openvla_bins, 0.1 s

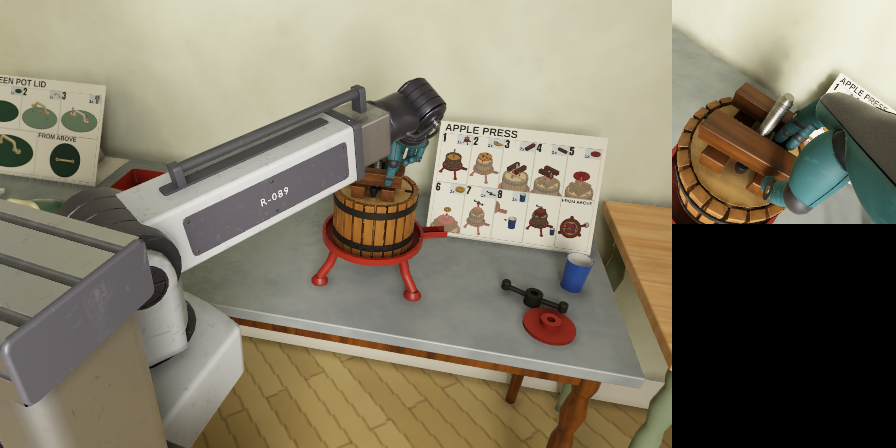R 113 -105 1080, -18 79 58, 20 -55 81, 41, tips 15 19 122, 24 75 123, 6 76 123, -8 31 75, -18 31 67. Base. Camera 771, 3 -84 -53

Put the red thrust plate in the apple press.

128 123 125 128 128 128 112 128 128 128 128 128 128 128 128 128 128 128 128 128 128 127 128 128 128
